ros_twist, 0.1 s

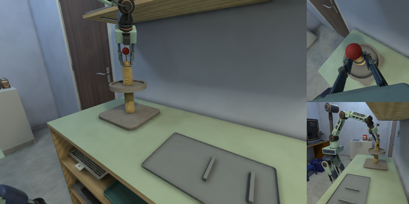R 656 -42 1179, 36 44 -82, 77 -64 0, 40. Base. Camera 96 -641 1232, 75 56 -35, 59 -80 -1

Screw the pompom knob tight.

twist: {linear: {x: -0.004, y: 0.003, z: 0.006}, angular: {x: 0.04, y: -0.02, z: 0.22}}
gripper: {position: 0.030}
cmd_vel: {linear: {x: 0.000, y: 0.000}, angular: {z: 0.00}}
